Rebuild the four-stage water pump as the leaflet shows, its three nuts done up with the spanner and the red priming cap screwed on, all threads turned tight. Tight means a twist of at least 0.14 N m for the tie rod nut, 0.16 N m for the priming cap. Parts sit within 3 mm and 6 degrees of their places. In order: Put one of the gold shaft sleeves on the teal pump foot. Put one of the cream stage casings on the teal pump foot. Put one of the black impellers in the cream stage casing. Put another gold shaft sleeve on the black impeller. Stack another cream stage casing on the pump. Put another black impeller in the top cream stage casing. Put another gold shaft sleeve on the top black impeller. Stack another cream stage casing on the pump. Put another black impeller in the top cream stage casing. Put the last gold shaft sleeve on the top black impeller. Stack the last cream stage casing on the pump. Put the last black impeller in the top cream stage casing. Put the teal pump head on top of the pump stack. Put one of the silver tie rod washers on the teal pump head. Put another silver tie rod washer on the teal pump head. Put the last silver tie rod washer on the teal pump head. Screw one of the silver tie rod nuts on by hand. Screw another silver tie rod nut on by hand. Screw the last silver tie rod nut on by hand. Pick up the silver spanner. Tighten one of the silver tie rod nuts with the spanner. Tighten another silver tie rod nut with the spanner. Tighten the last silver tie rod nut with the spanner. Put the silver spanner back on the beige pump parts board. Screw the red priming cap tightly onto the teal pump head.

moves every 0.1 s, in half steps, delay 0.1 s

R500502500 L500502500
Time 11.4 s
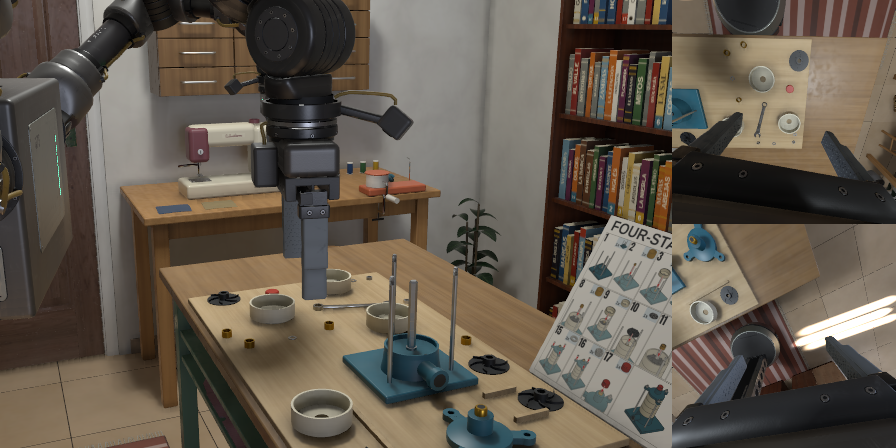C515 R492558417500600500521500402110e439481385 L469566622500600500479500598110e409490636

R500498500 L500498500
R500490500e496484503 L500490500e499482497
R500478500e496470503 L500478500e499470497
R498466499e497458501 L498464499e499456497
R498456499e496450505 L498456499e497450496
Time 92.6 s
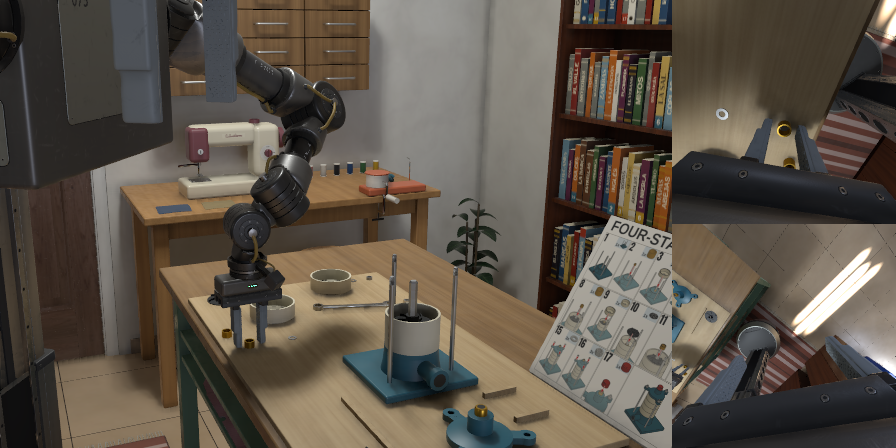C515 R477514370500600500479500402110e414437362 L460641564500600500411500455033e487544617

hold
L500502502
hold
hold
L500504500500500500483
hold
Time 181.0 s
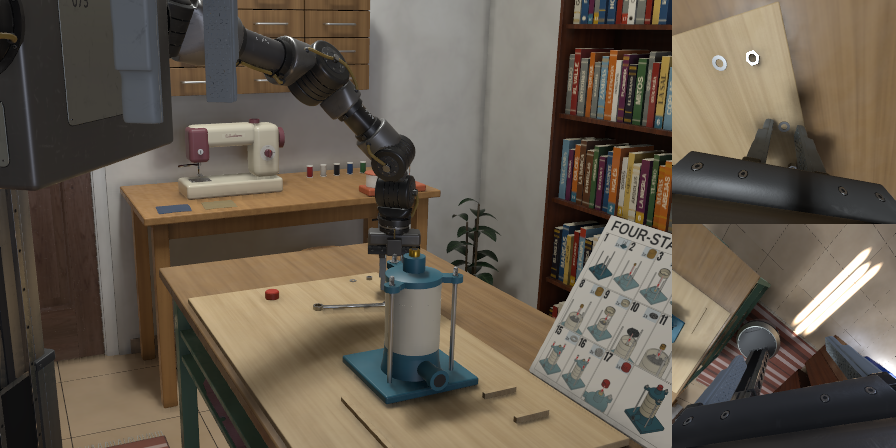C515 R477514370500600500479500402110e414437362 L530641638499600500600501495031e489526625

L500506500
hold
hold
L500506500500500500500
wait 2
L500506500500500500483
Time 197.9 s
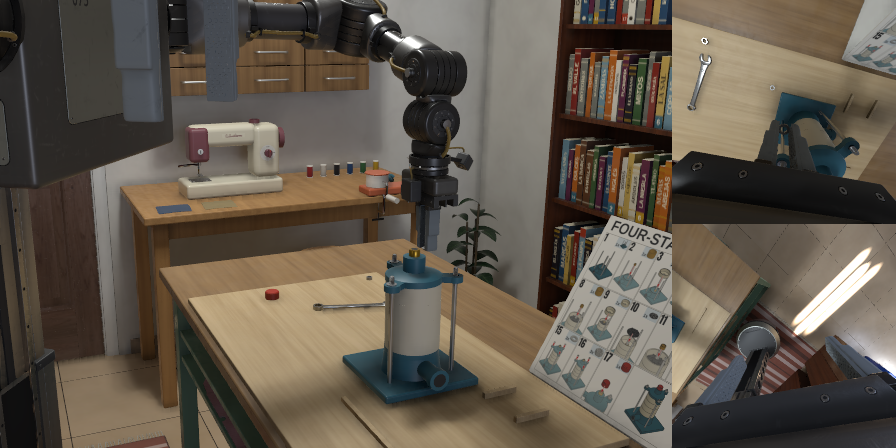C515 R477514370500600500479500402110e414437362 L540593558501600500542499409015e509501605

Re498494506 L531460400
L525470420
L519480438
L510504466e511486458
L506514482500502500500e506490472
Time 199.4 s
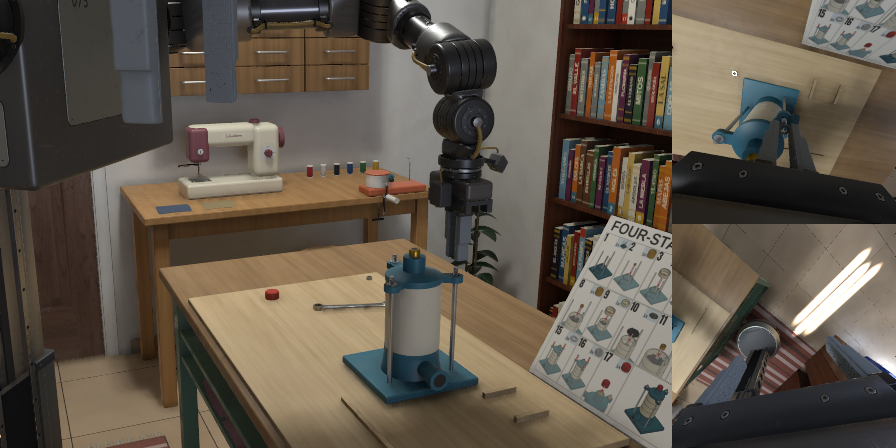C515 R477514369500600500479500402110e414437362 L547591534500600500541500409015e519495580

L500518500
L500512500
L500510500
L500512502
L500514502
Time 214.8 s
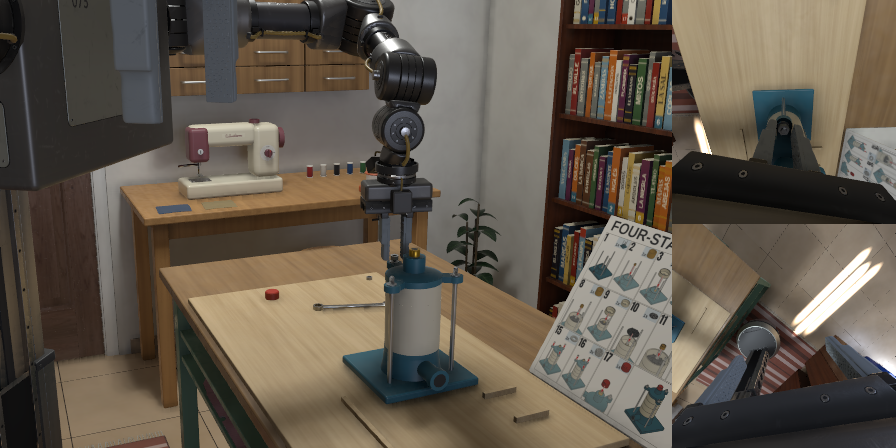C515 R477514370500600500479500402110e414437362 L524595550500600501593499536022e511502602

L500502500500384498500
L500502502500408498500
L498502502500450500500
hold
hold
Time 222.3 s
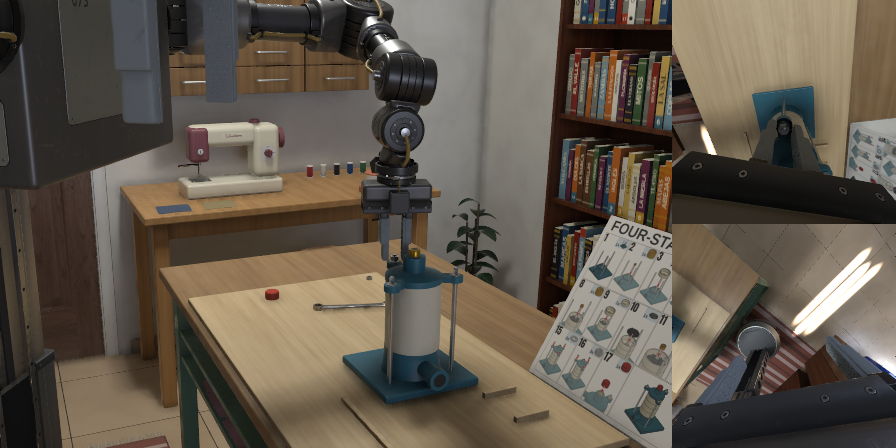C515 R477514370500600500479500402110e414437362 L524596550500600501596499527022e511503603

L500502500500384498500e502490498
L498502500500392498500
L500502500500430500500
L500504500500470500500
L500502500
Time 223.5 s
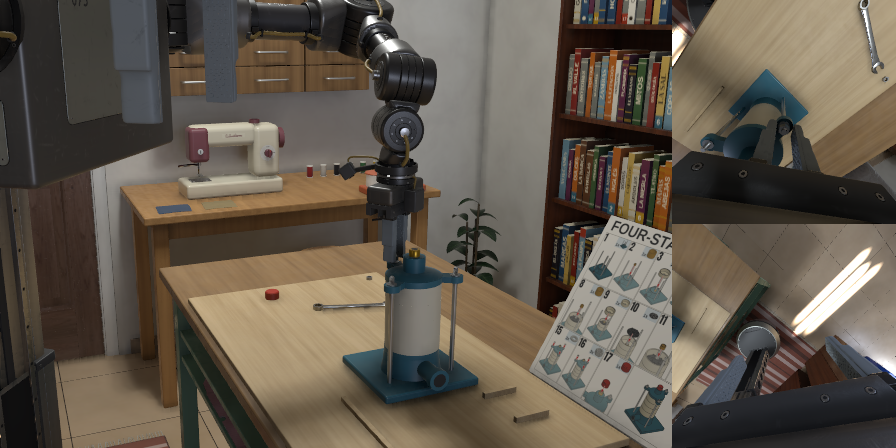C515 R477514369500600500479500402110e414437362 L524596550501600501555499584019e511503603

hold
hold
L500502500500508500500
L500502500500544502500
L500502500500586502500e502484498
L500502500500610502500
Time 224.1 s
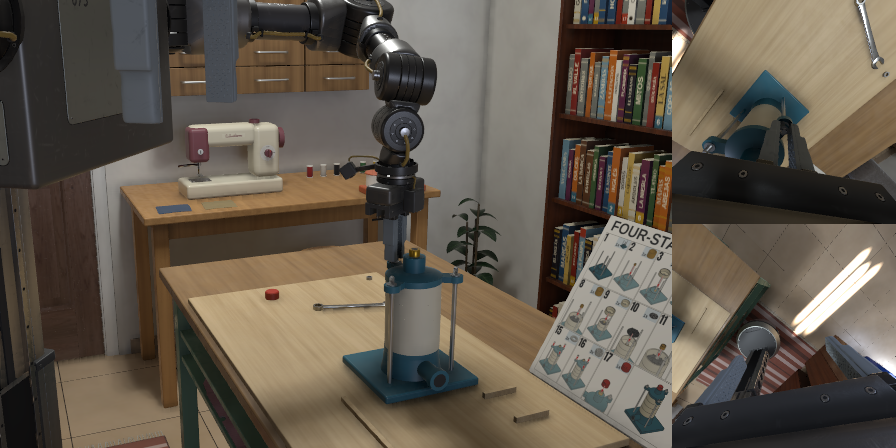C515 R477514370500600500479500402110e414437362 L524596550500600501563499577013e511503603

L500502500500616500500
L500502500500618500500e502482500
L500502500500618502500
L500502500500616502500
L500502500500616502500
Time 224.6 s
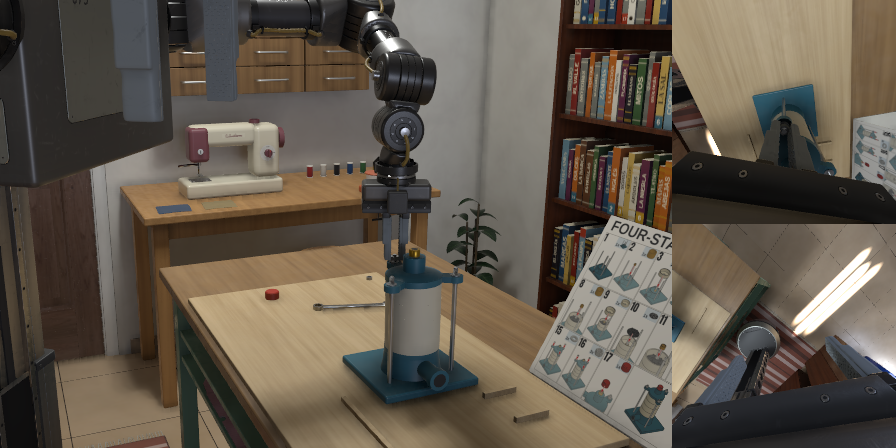C515 R477514370500600500479500402110e414437362 L524596550500600501599500490013e511500602

L500502500500616500500e502478494
L500502500500618500500
L500502500500616500500
L500502500500616502500
L500502500500618502500
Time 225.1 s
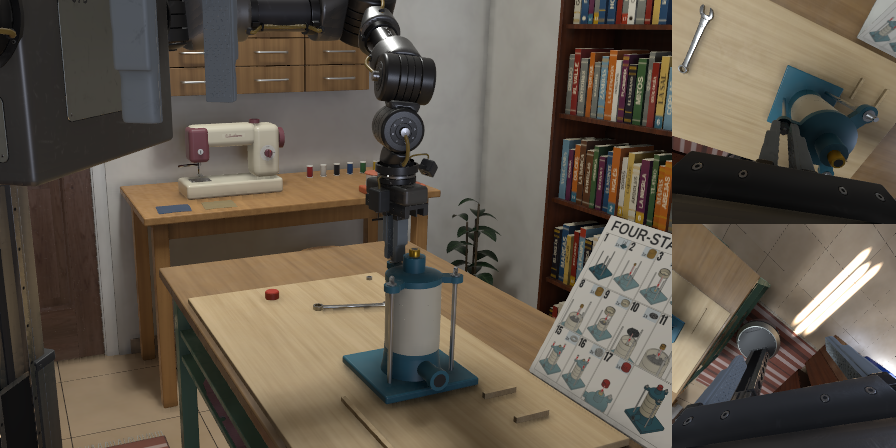C515 R477514370500600500479500402110e414437362 L524596550500600501545501411013e512498601

L500502500500616500500e500480496
L500502500500616500500
L500502500500616500500
L500502500500616502500
L500502500500616502500e502480494
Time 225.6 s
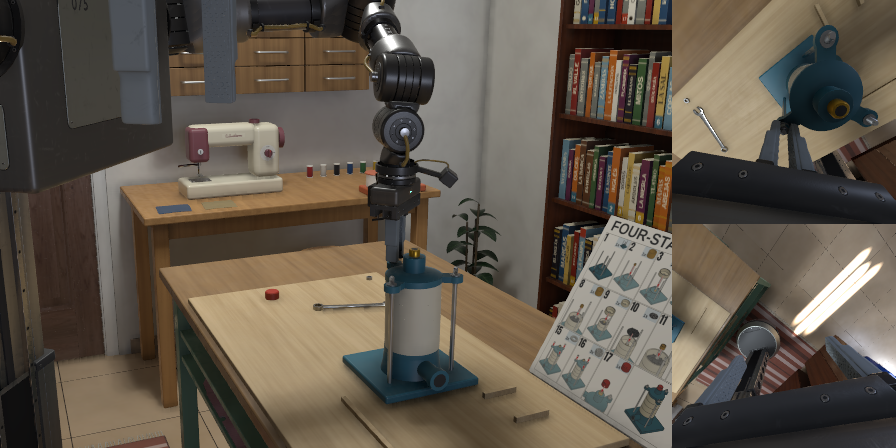C515 R477514369500600500479500402110e414438362 L524596550500600501449501414013e512495600

L500502500500618500500e500492498
L500502500500616500500
L500502500500616500500
L500502500500616502500
L500502500500618502500
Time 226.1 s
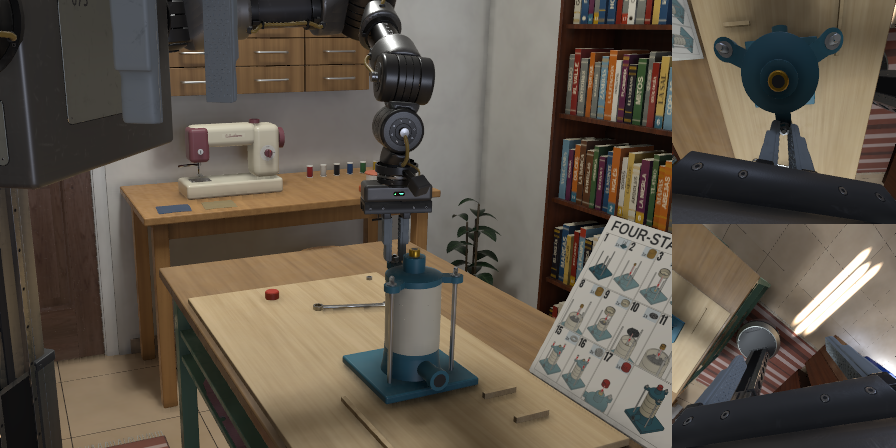C515 R477514370500600500479500402110e414437362 L524596550500600501400500497013e512494599

L500502500500616502500e498502504
L500502500500618500500
L500502500500610500500
L500502500500572500500
hold
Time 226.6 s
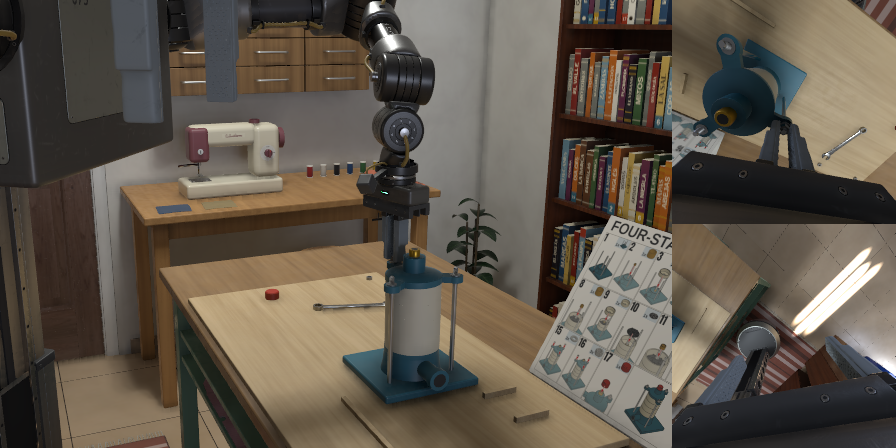C515 R477514370500600500479500402110e414437362 L524596550500600501444500583013e512495599

hold
hold
L500502500500500500509
hold
hold
hold
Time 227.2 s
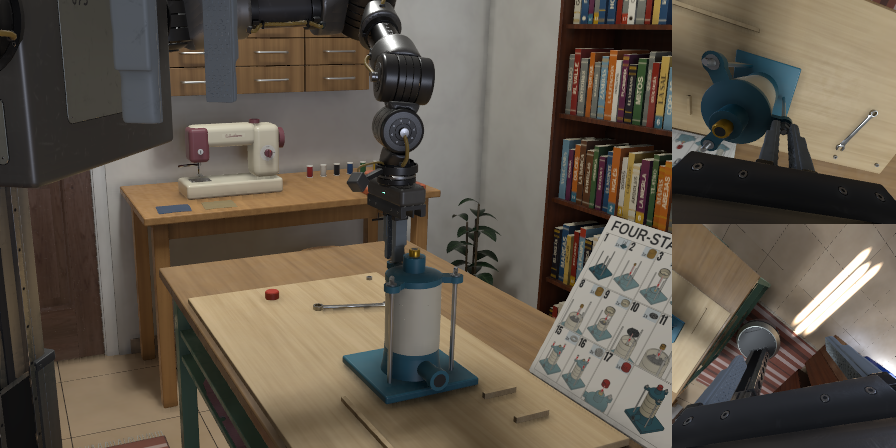C515 R477514370500600500479500402110e414437362 L524596550500600501455499589022e512494599

L500502500500492500500
L500502500500456500500
L500502500500414500500
L500502502500390498500
L500502502500384498500
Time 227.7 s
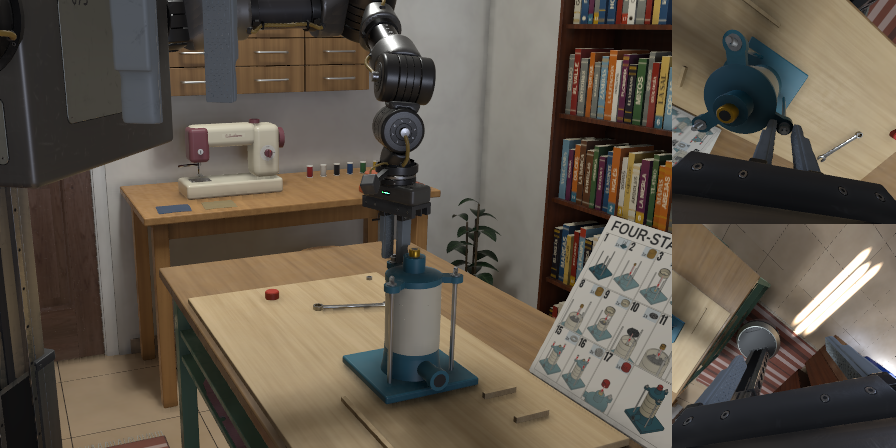C515 R477514369500600500479500402110e414437362 L524596550500600501424499565022e512496600

L500504500500384498500e498502504
L500504500500384500500
L500502498500384500500
L500500500500384498500
Re498496504 L500502500500384498500e498500504
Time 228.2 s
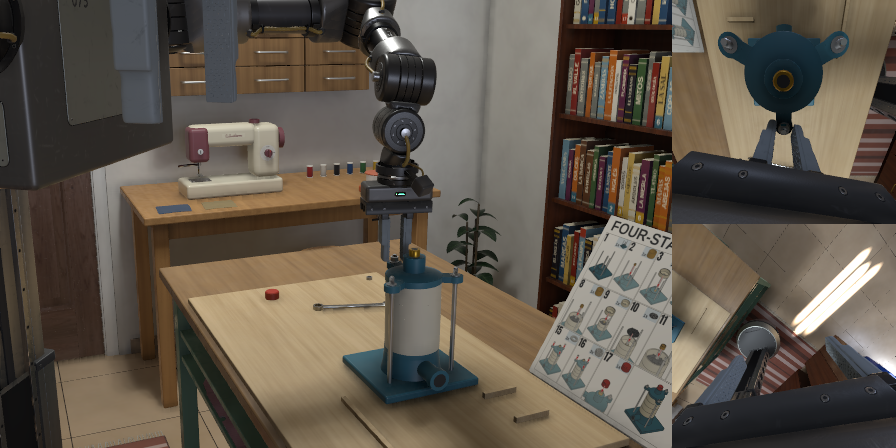C515 R477514369500600500479500402110e414437362 L524596550500600501407501462022e511499601

L500502500500384498500
L500502500500384498500
L500502500500382498500
L500502500500384500500
L500504500500384500500e498500504
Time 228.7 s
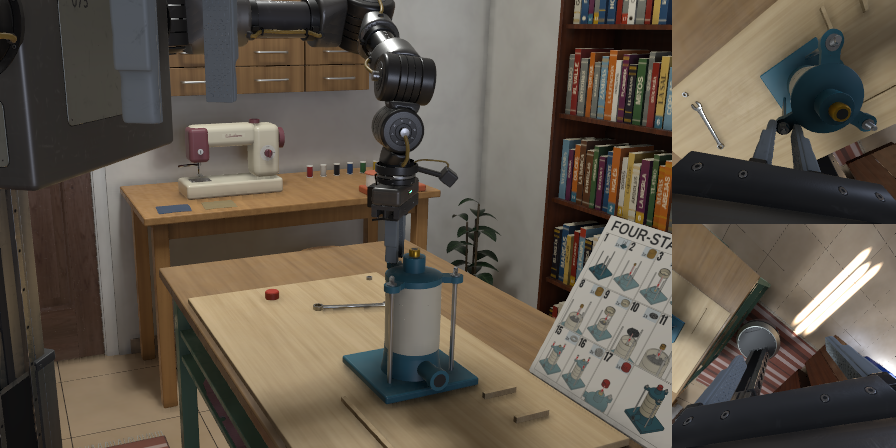C515 R477514369500600500479500402110e414437362 L524596550501600501473501404022e511501602

L500504500500384498500
L500502500500382498500
L500502500500382498500
L500502502500382498500e498500504
L500502500500382498500e502482498
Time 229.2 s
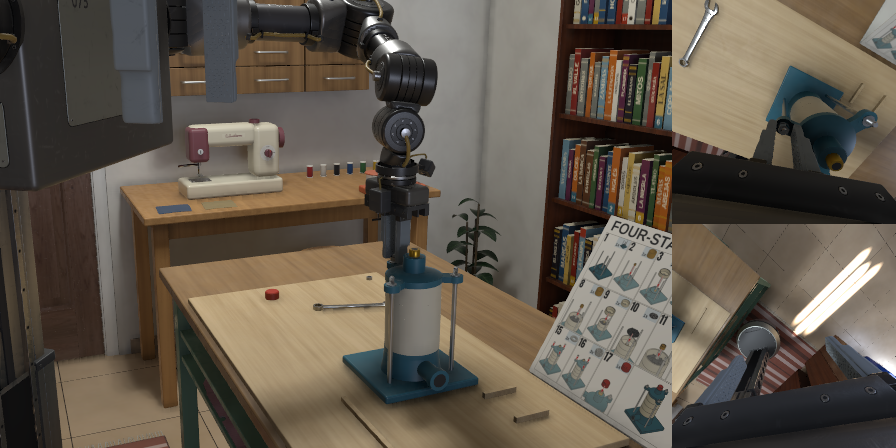C515 R477514369500600500479500402110e414438362 L524596550500600501567501425022e511504603

L500502500498384500500
L500502498498384500500e500490502
L500502500500382500500
L500502500500382498500
Re498494504 L500502500500384498500e500498502
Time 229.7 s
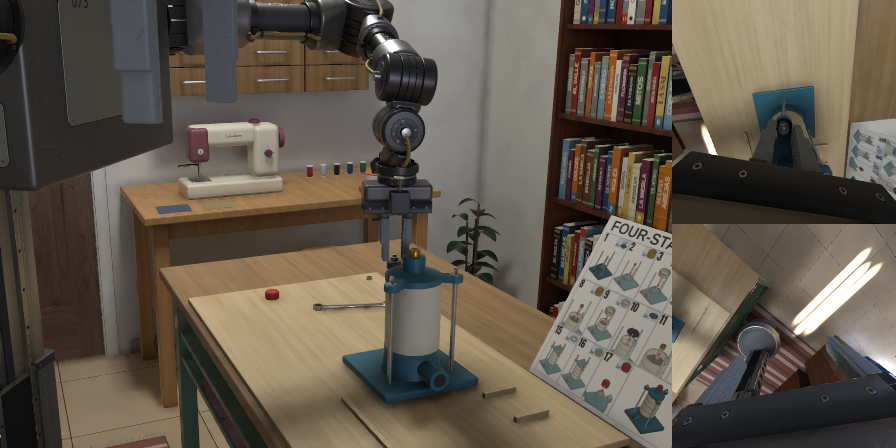C515 R477514369500600500479500402110e414438362 L524596550500600501599500517022e511503603

L500502500500384500500e502484498
L500502500500392500500
L498502500500430500500e500486500
L498502500500470500500
L500502500500494500500
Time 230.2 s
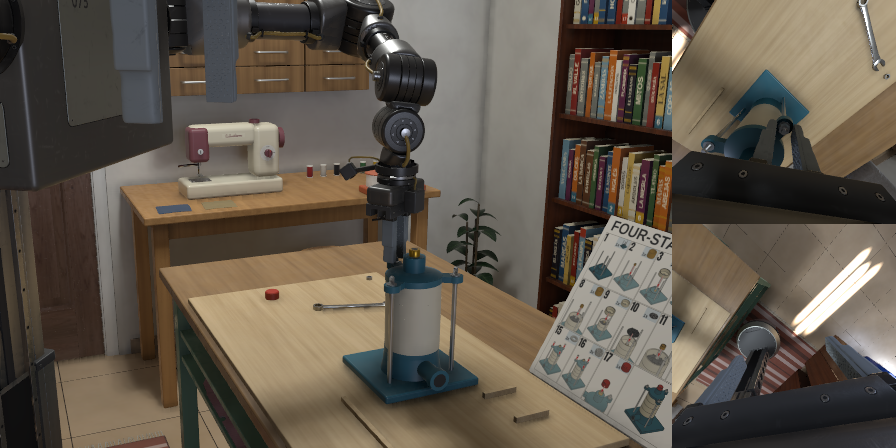C515 R477514369500600500479500402110e414437362 L524596550500600501555499584022e511502602

hold
hold
L500502500500500500489
hold
hold
hold
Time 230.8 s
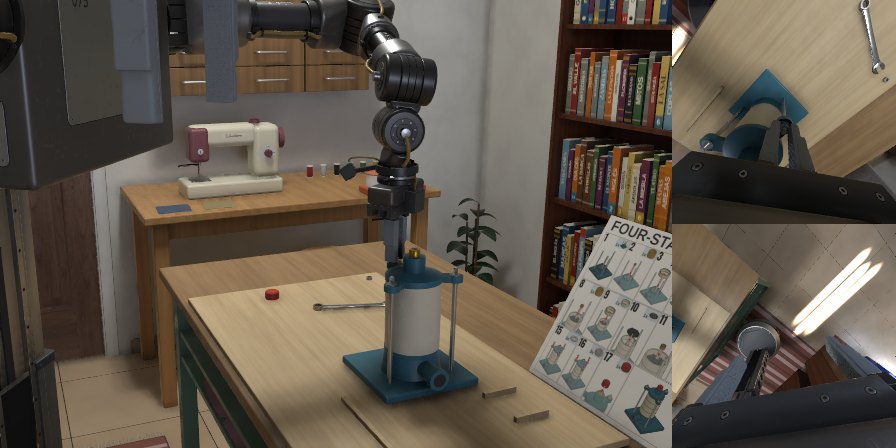C515 R477514370500600500479500402110e414437362 L524596550500600501554499584013e511502602

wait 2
L500502500500524500500
L500502500500568500500
L500502500500602500500
L500502500500616502500
L500502500500616502500e502480494
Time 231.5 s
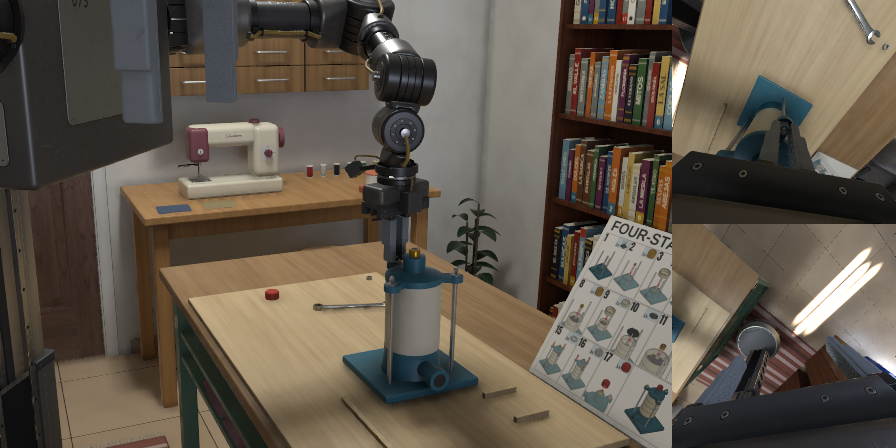C515 R477514370500600500479500402110e414437362 L524596550500600501588499548013e511501602

L500502500500616502500
L500502500500616500500
L500502500500616500500
L500502500500618500500e502480494
L500502500500618502500
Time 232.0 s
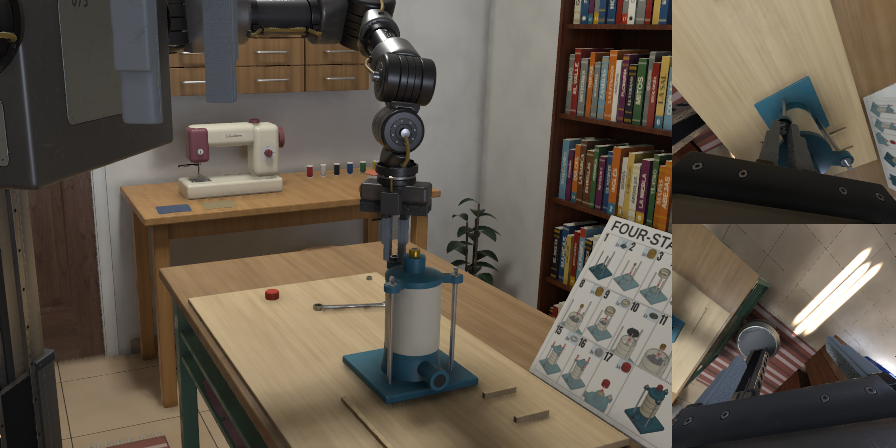C515 R477514369500600500479500402110e414437362 L524596550500600501592500461013e511499601

L500502500500616502500
L500502500500616500500
L500502500500616500500
L500502500500614500500e502480490
L500502500500614502500
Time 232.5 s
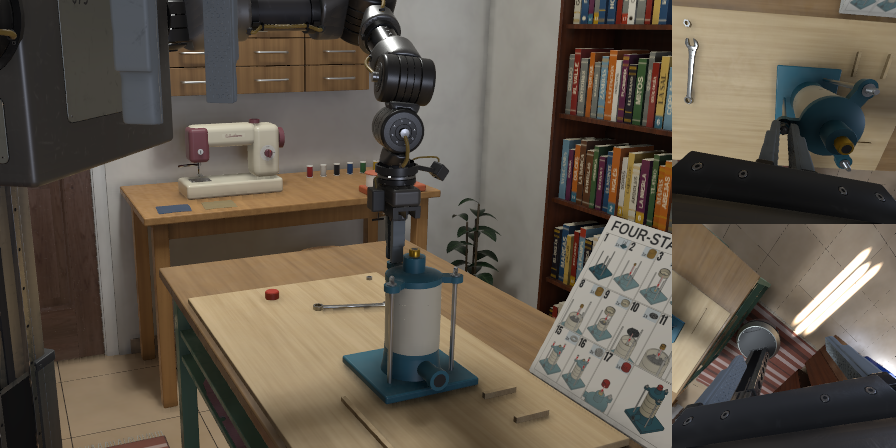C515 R477514369500600500479500402110e414437362 L524596550500600501516501401013e512497600

L500502500500616502500
L500502500500616500500
L500502500500616500500e498498504
L500502500500616500500
L500502500500618502500
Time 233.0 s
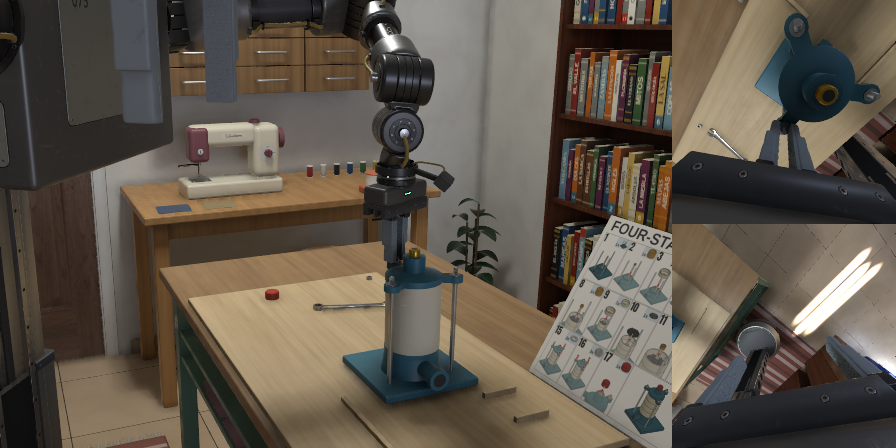C515 R477514369500600500479500402110e414437362 L524596550500600501426501433013e512495599

L500502500500616502500
L500502500500618502500
L500502500500616500500e498500502
L500502500500618500500
L500502500500616502500
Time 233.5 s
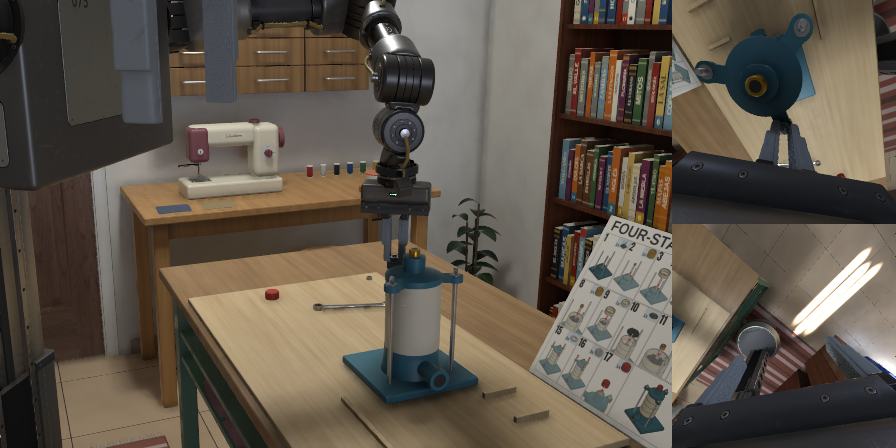C515 R477514369500600500479500402110e414437362 L524596550500600501404500527013e512495599

L500502500500618502500
L500502500500592500500
L500502500500550500500
hold
hold
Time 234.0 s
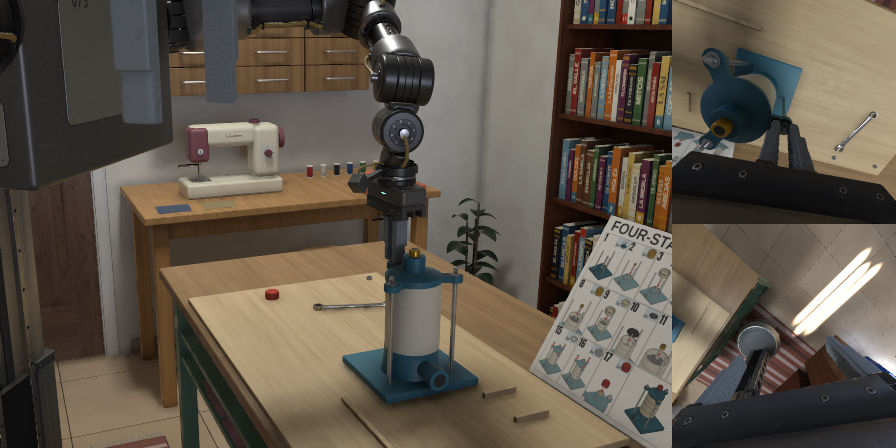C515 R477514369500600500479500402110e414437362 L524596550501600501455500589013e512494599

hold
L500502500500500500509
hold
hold
hold
L500502500500476500500
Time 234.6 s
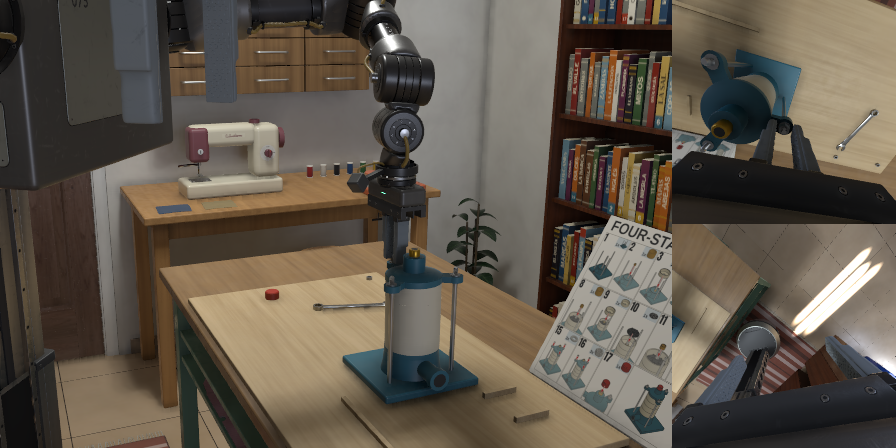C515 R477514369500600500479500402110e414437362 L524596550500600501455500589022e512494599

L500502500500432500500
L500502500500398500500e498498504
L500502500500386500500
L500502500500386498500
L500502500500384498500
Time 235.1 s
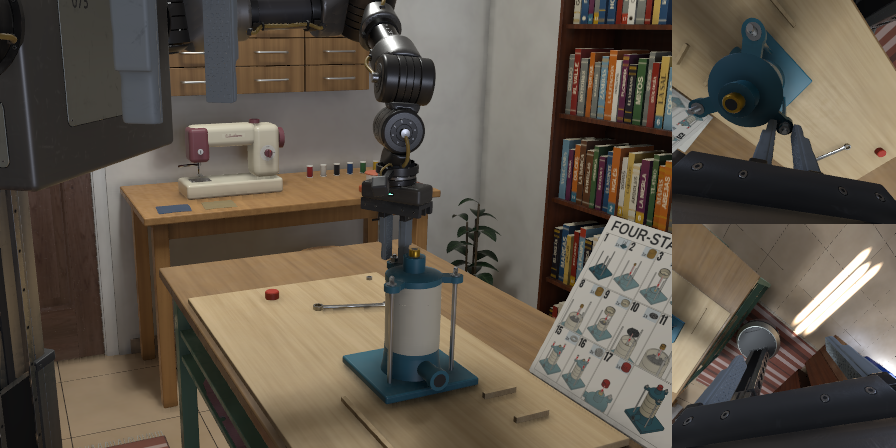C515 R477514370500600500479500402110e414438362 L524596550500600501413500549022e512495599

L498504500500384498500
L500502500500384500500e498502504
L500502500500386500500
L502502500500384498500
Re500496504 L500504500500384498500e498502504
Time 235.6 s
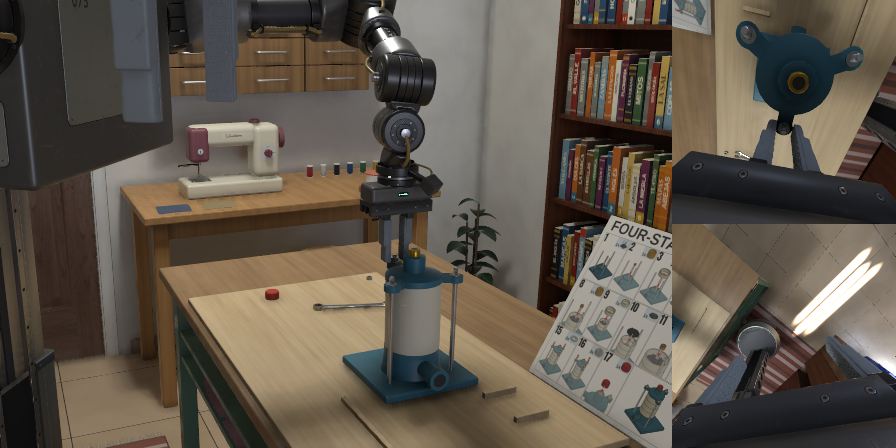C515 R477514370500600500479500402110e414437362 L524596550500600501412500453022e512498601

L500502500500384498500
L498502500500384500500
L498502500500382500500
L500502500500384498500
L500502500500384498500e500498504
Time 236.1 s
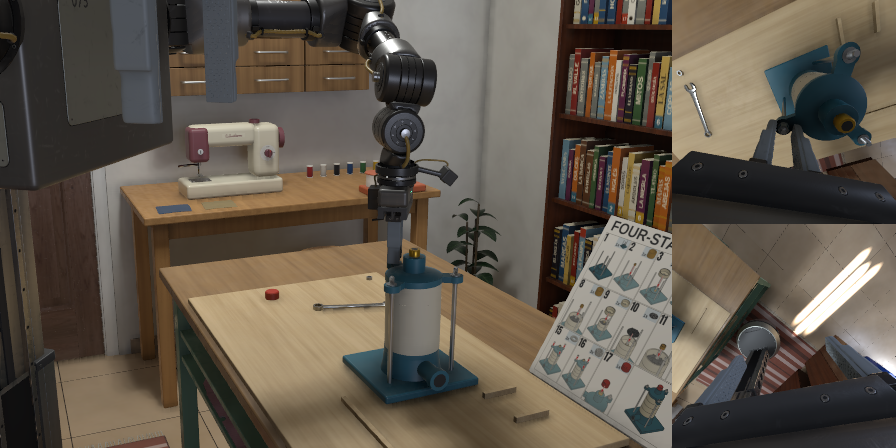C515 R477514369500600500479500402110e414437362 L524596550500600501493501400022e511501602

L500502502500384498500
L500502500500384498500
L500502500500382500500
L500502500500382500500
Re498496502 L500502500500382500500e500492500
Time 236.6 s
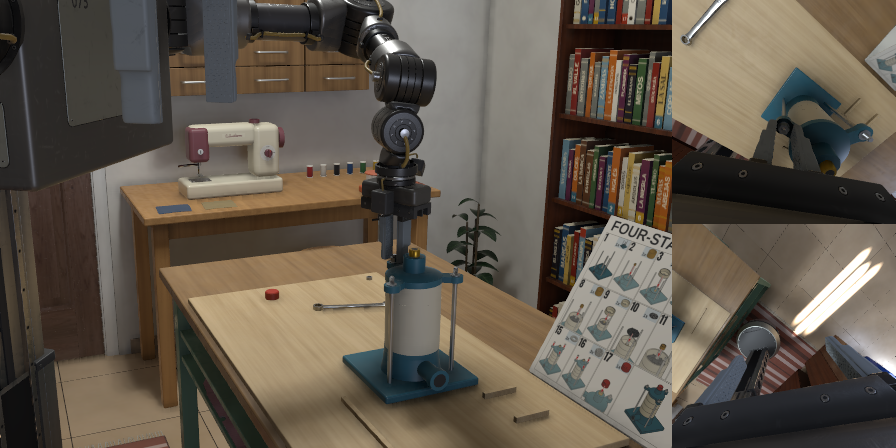C515 R477514369500600500479500402110e414438362 L524596550500600501580500440022e511504603

L500504500500386498500e502480498
L500502500500384498500
L500502500500384498500e498496504
L500500500500382498500
L500502500500382500500
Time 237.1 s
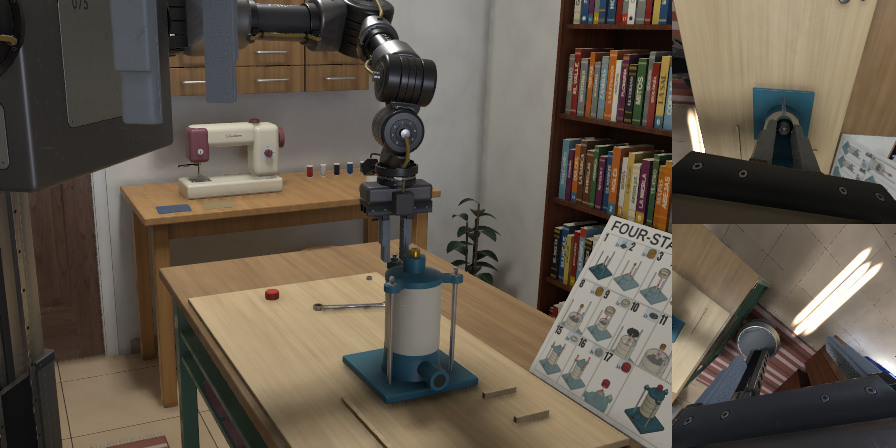C515 R477514369500600500479500402110e414437362 L524596550501600501589499546022e511503602

L500504500498410500500e498502504
L500502500498450500500
L500502500
hold
hold
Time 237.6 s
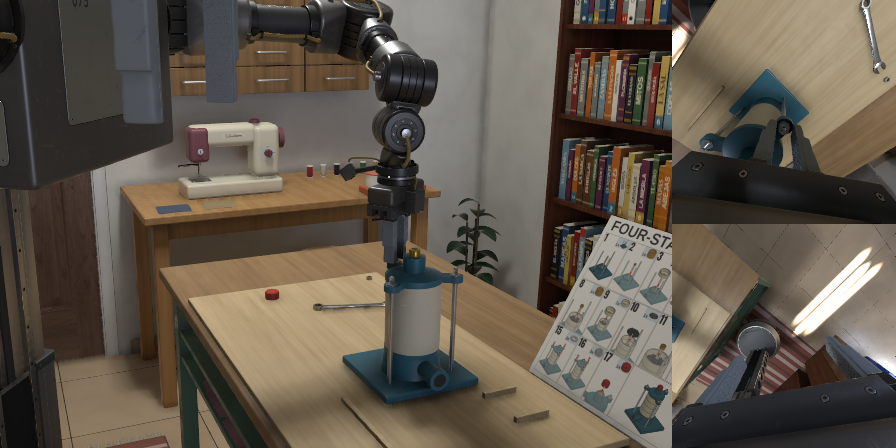C515 R477514370500600500479500402110e414438362 L524596550500600501554499584022e510504603

L500502500500502500489
hold
hold
hold
hold
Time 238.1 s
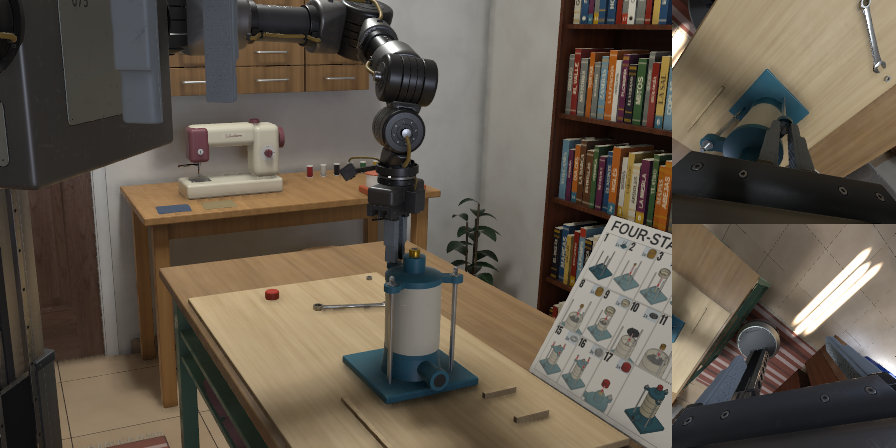C515 R477514369500600500479500402110e414437362 L524596550500600501555499583013e510504603

hold
L500502500500522500500
L500502500500562500500
L500502500500596500500e504482496
L500502500500608500500
L500502500502610500500
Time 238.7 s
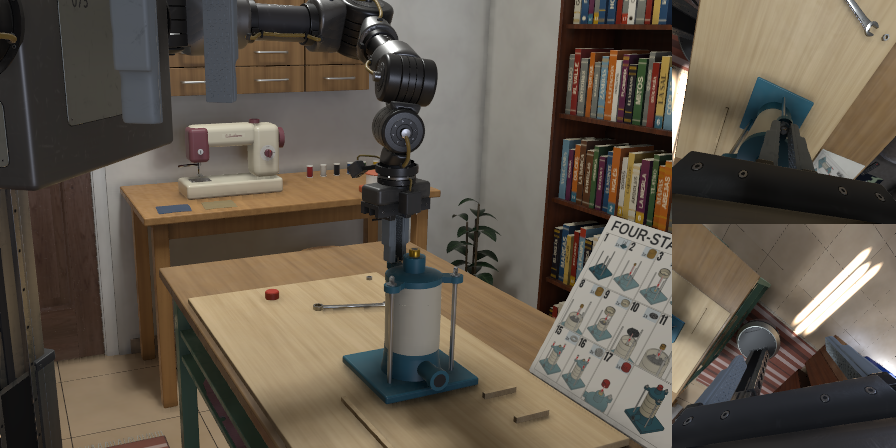C515 R477514370500600500479500402110e414438362 L524596550500600501586499551013e511504603

L500502500502610502500
L500502500500612502500
L500502500500612502500e502482498
L500502500500610500500
L500502500500610500500
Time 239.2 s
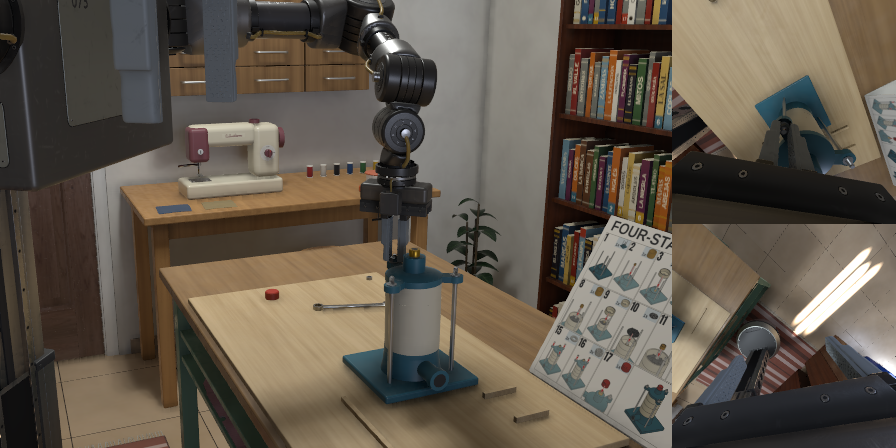C515 R477514370500600500479500402110e414438362 L524596550500600501591500459013e511502602

L500502500500610500500e500484500
L502502500500610502500
L502502500500610502500
L502502500500610500500e502480494
L502502500500612500500
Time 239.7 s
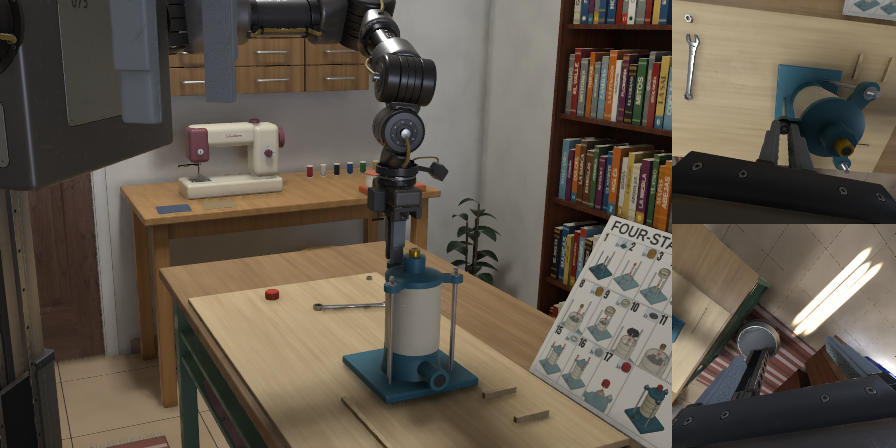C515 R477514370500600500479500402110e414438362 L524596550500600501519501402013e511499601

L502502500500610500500
L502502500500610500500
L502502500500612500500
L502502500500612500500e500480496
L502502500500610500500
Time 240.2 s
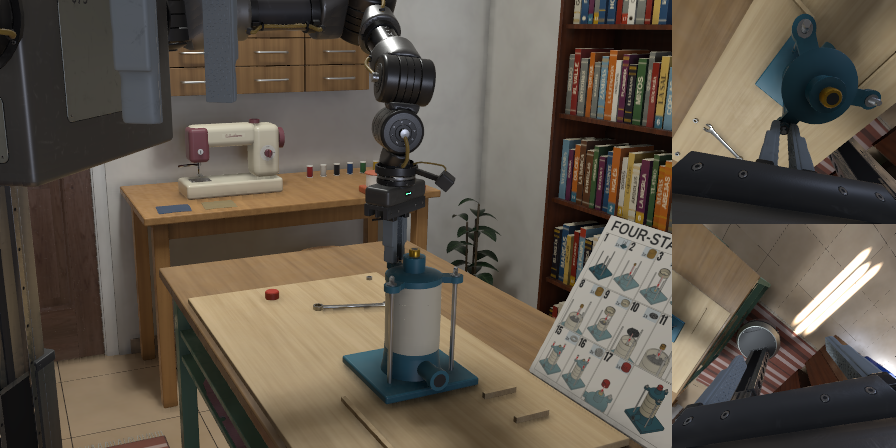C515 R477514370500600500479500402110e414437361 L524596550500600501431501428013e512497600

L500502498500610502500
L500502498500610502500
L500502498500610500500e498498504
L500502498500610500500
L500502498500588500500
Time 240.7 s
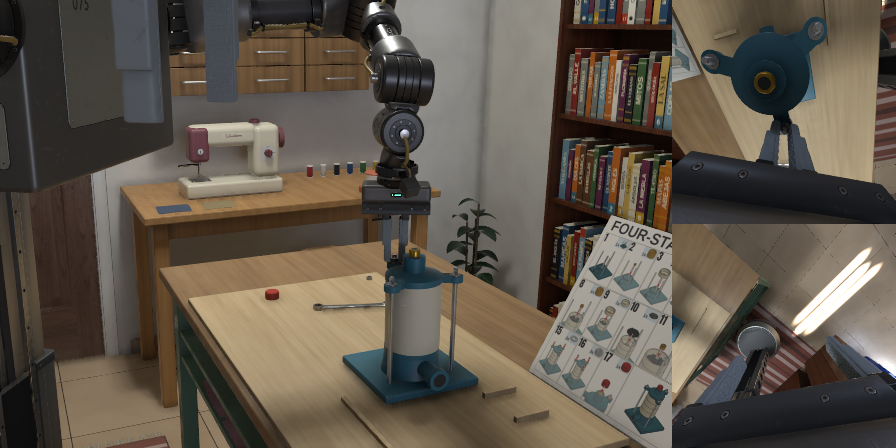C515 R477514370500600500479500402110e414438362 L524596550500600501403500524013e512496599

L500502498500548500500
hold
hold
hold
L500502498500498500511
hold
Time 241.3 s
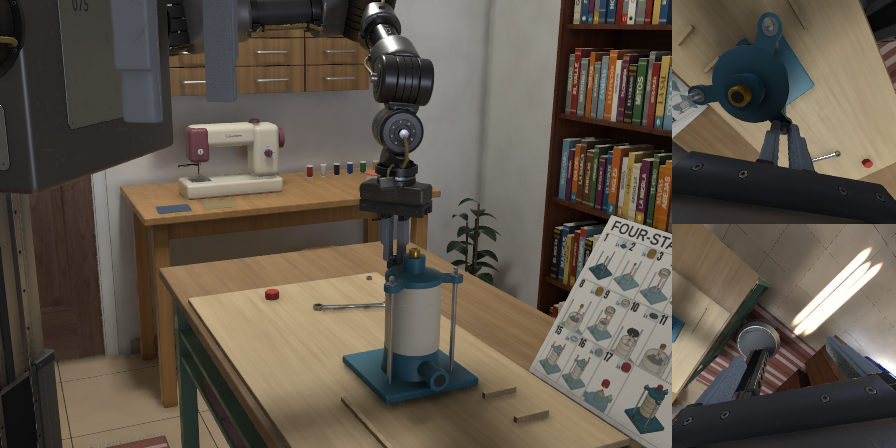C515 R477514370500600500479500402110e414438362 L524596550501600501410500544013e512495599

hold
hold
hold
hold
L500492504
L500474508500498500500
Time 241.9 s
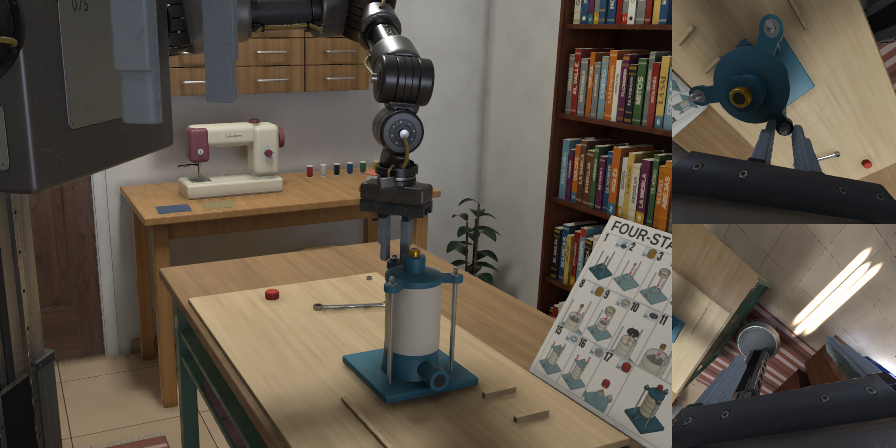C515 R477514369500600500479500402110e414438362 L524596550501600501410500544024e512495599

L504466522500494500500
L507476542500488500500
L511496566500480500500
L515518586500474500500
L517540596498470500500e453532573
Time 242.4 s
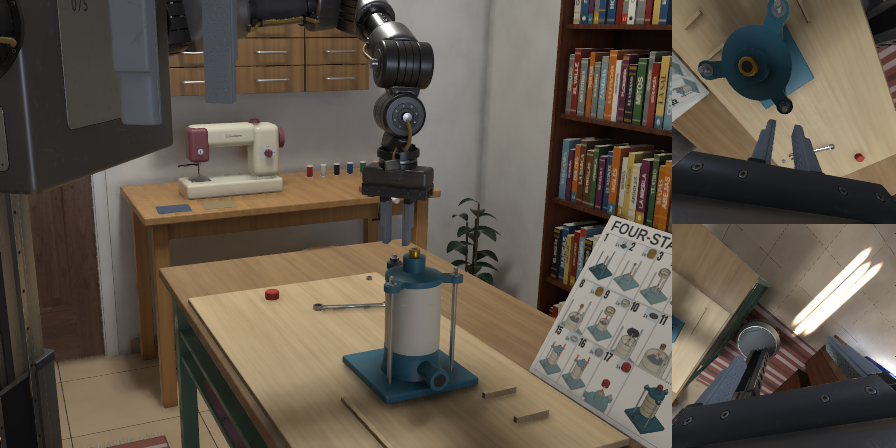C515 R477514369500600500479501402110e414438362 L525591558501600501407500536024e508492607

L517556600498468500500e453542567
L517566600500466500500
L519568598500466500500
L517566594500466500500
L519566596500466500500
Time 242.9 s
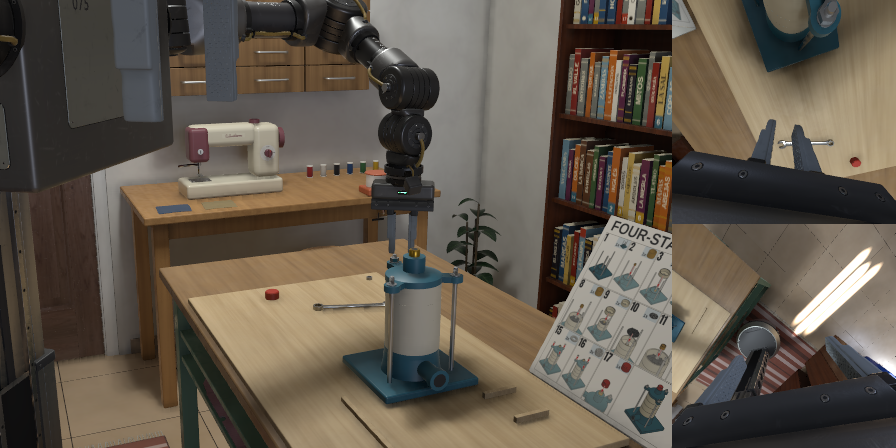C515 R477514370500600500479500402110e414438362 L530604582500600500400500509024e498502621

L519566596500466498500
L519568598500466498500e472540524
L517566598500466498500e482542516
L517564592500468500500
L515560580500472498500
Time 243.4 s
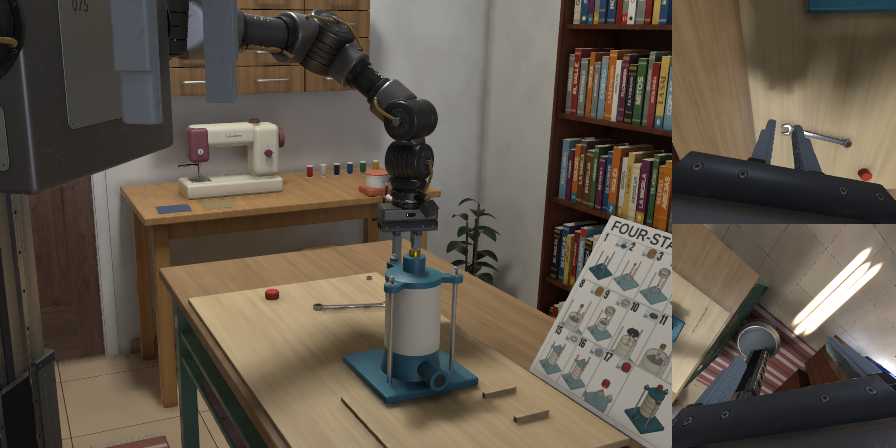C515 R477514370500600500479500402110e414438362 L535622609500600500403500477024e492514626

L511556560500478498500
L507548538500486498500
L504540518500492500500
L500528506
L500514500
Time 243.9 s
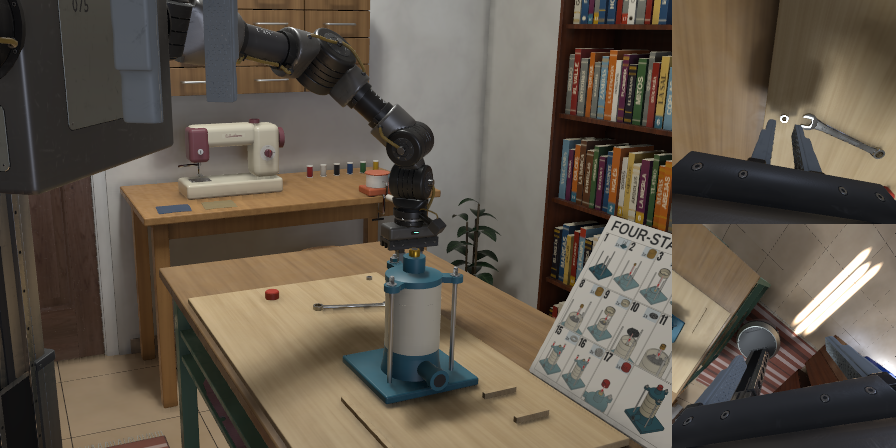C515 R477514370500600500479500402110e414438362 L537634621500600499407499463024e493522624

hold
hold
hold
L500520500500498500500
L498538500500496500500
